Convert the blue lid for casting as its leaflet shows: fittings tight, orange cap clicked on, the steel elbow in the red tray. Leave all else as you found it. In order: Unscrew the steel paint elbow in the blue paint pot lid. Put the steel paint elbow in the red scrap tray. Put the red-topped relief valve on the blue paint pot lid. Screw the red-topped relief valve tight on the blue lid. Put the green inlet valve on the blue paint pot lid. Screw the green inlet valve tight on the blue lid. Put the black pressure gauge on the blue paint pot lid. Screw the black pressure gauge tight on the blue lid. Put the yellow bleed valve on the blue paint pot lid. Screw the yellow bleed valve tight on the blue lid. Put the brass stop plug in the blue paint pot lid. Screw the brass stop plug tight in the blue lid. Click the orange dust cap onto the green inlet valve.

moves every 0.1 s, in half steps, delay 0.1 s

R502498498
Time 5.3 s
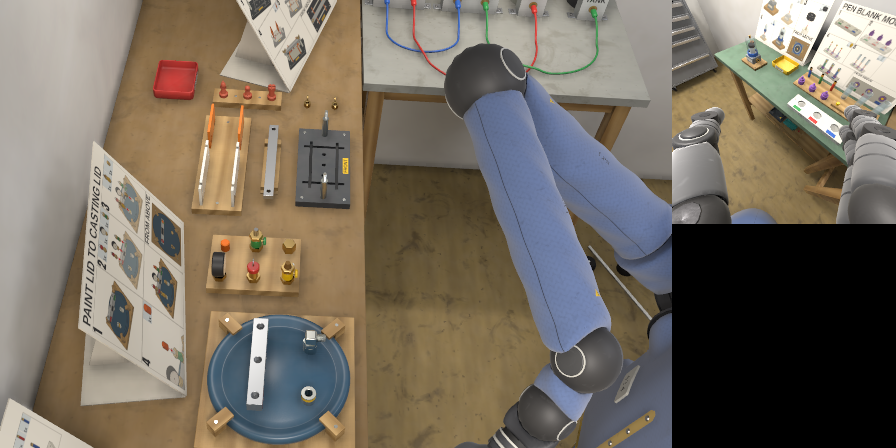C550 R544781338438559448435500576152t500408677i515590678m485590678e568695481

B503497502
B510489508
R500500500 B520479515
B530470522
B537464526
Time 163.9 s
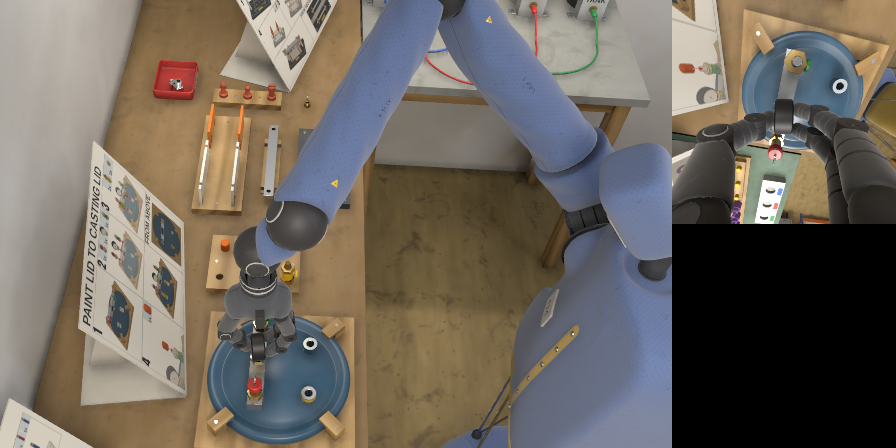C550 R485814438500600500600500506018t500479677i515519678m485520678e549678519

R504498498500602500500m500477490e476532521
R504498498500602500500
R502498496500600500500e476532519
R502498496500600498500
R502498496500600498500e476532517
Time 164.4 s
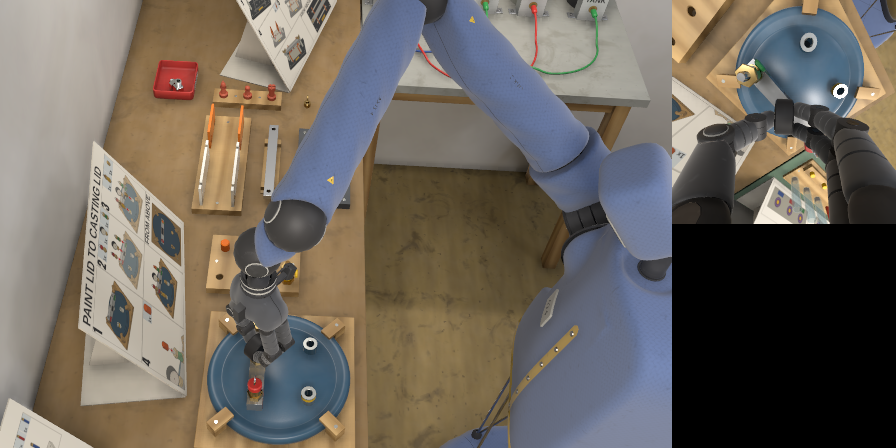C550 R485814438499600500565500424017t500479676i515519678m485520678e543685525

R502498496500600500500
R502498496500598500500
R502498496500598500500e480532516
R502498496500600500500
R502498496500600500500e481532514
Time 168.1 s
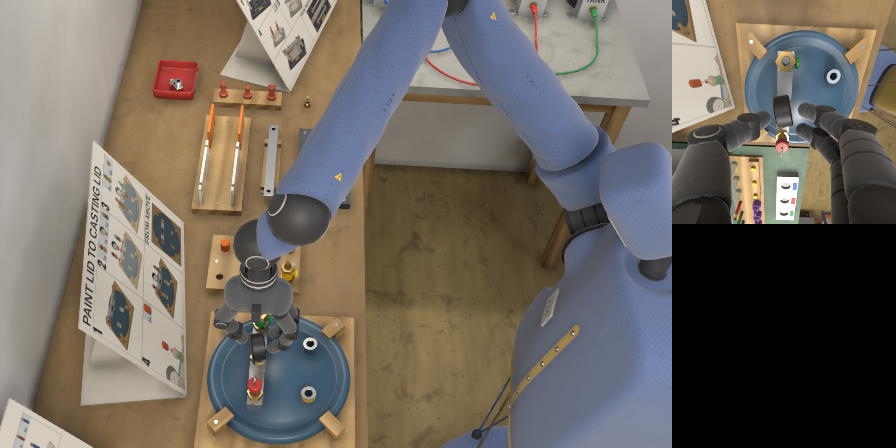C550 R485810438500600500600500503034t500471676i515528678m485528678e551675518

R502518498500482500500e492506497
hold
hold
hold
hold
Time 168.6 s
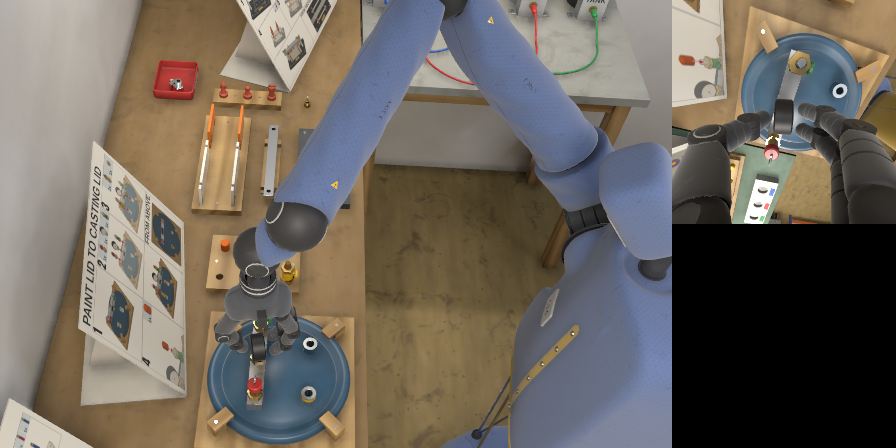C550 R485814438500600500598500521034t500471676i515528678m485528678e550676517

Rt500503500i500495500m500496500
Rt500504500m500495500
Ri500495500m500495500
R502498498500502500500t500504501i500495500m500495500
Rt500504501i500495500m500495500
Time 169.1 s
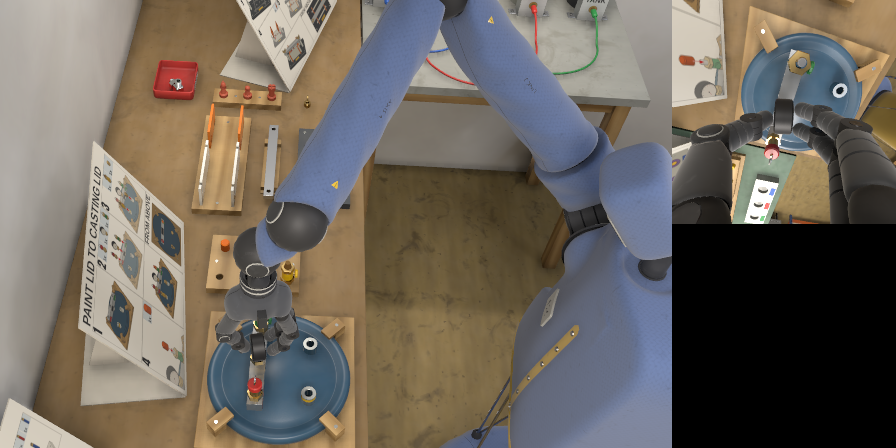C550 R485814438500600500598500520026t500474676i515523678m485523678e550676517

R502498498500502502500t500504500i500495500m500495500
R502498498500502502500t500500499i500499500m500498500
R502498498500510500500t500511496i500491497m500492497
R500498498500544500500t500522490i500484493m500484493
R500498498500578500500t500531486i500478490m500477490e480526520
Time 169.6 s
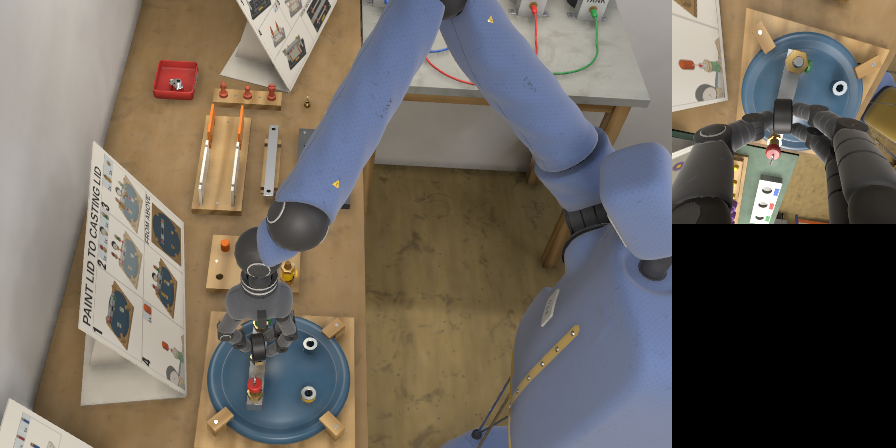C550 R485814438500600500599500512020t500477676i515519678m485520678e550676517

R502498498500596500500t500529486
R502498498500600500500t500528487i500478491e476530523
R502498498500600500500
R502498498500600500500e476532519
R502498498500598500500
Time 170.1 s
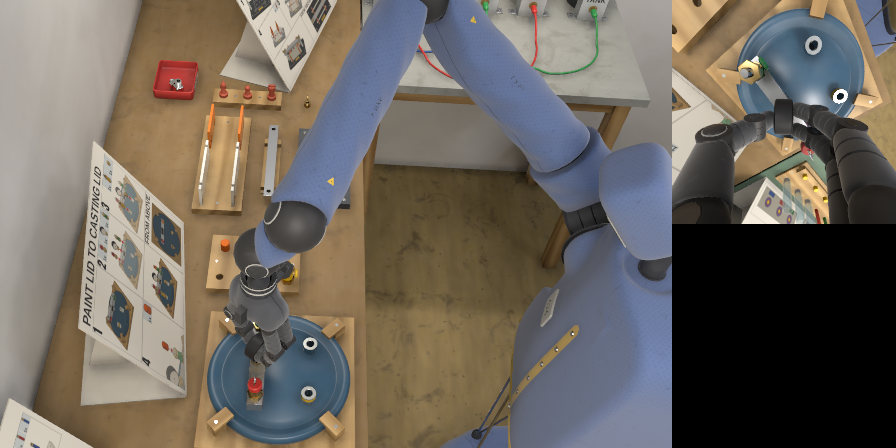C550 R485814438500600500571500430018t500479676i515518678m485519678e544684523

R502498498500598500500e478532517
R502498498500600500500
R502498498500600500500e477532515
R502498498500600500500
R502498498500600500500e479532514
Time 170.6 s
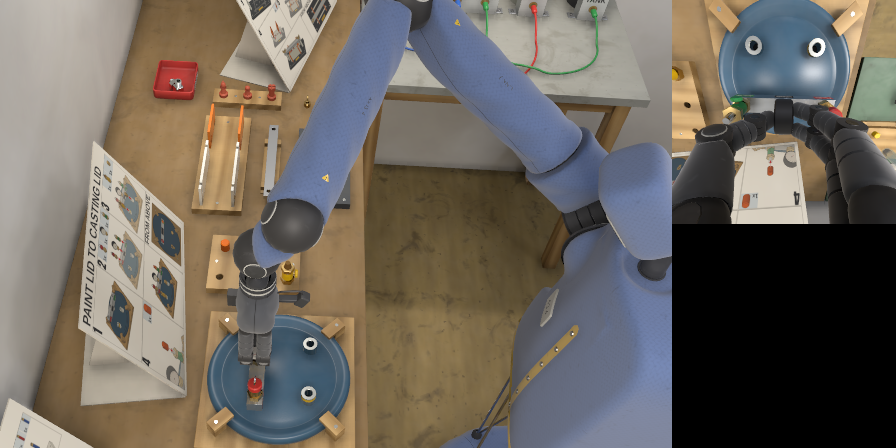C550 R485814438500600500486500401018t500479676i515518678m485519678e539692528

R502498498500598500500
R502498498500598498500e481530512
R502498498500600498500
R502498498500590500500e485528510
R502498498500576500500
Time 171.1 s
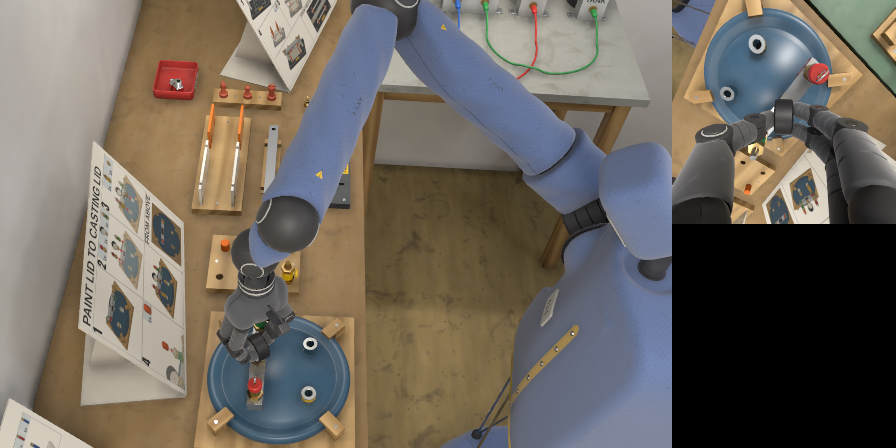C550 R485814438501600500413501451018t500479676i515518678m485519678e534699532

R502498498500552500500
R502498498500522500500
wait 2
Rt500520492i500484494m500483494
Rt500506498i500495498m500495498
R502494498500498500500t500499500i500501500m500501500
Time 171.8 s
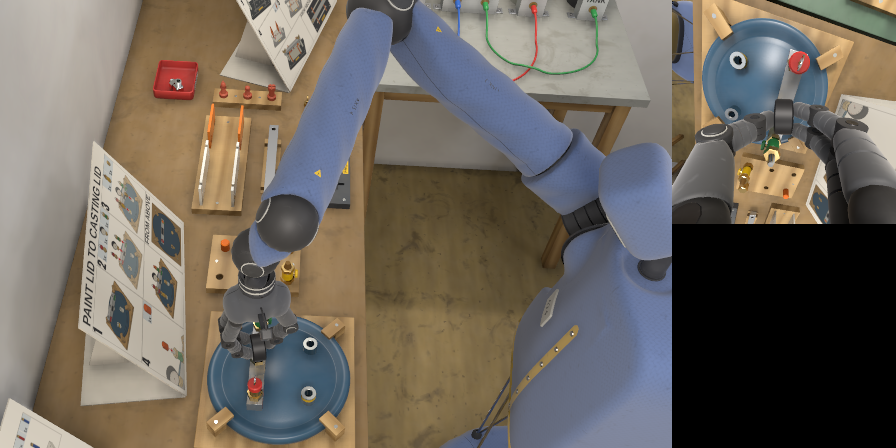C550 R485814438500600500402500480018t500479676i515519678m485519678e533703534

R502490498500496500500t500498500i500502500m500502500
R502476498500482500500t500497500i500503500m500503500e509482495
R502464496500464500500t500496500i500505500m500505500e517470492
R502468496500438500500t500494500i500507500m500506500e517470490
R502482498502416500500t500496500i500505500m500504500e517472488
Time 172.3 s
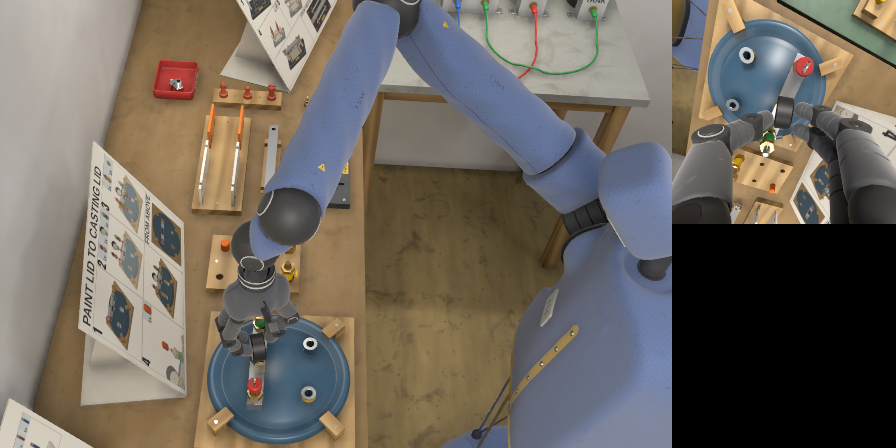C550 R485809438501600500408500461028t500474676i515524678m485524678e535699533

R502492498502406500500t500499500e515474486
R502496496500404500500e515474488
R502496498500402502500
R502496498500402502500e517476488
R504498498500402500500
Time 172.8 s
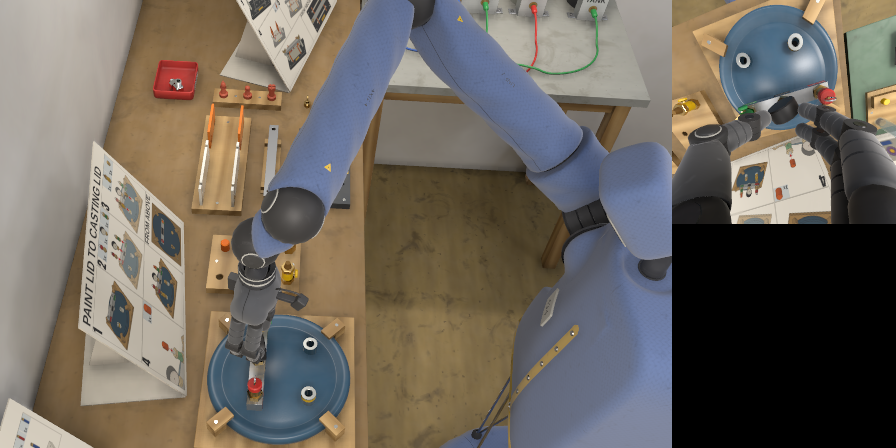C550 R485808438500600500473500404033t500472676i515528678m485527678e540691530

R504498498500400500500e516476484
R502498498500400500500t500499500
R502498498500400502500e520472482
R504498498500398502500
R504496498500398500500
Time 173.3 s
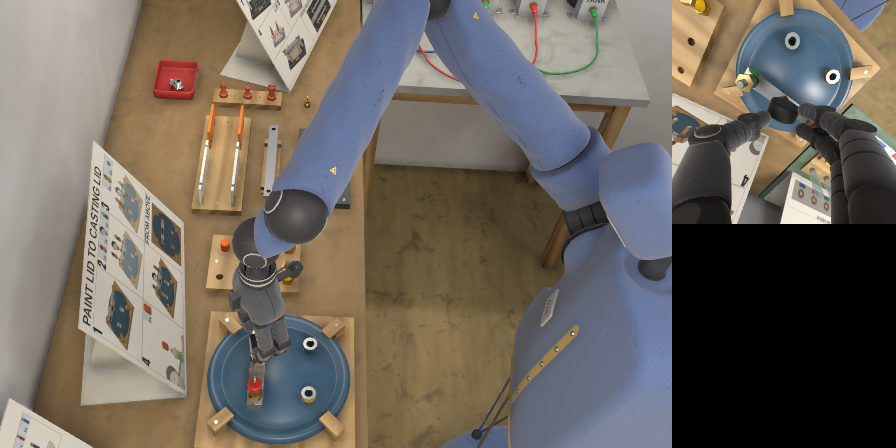C550 R485808438500600500562500422034t500471676i515528678m485527678e545683525

R502496500500400500500e520474478
R500498500500402502500
R502506498500410502500
R502520498500424500500e504492479
R502528498500444500500e496498482
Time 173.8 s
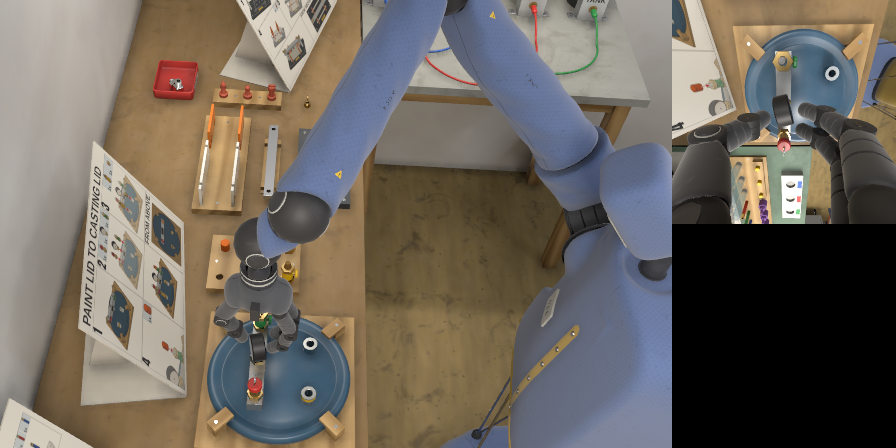C550 R485809438500600500600500499034t500471676i515528678m485527678e551676520

R502528498500460502500e491506491
R502518500500478502500
hold
R502496498500500500500
hold
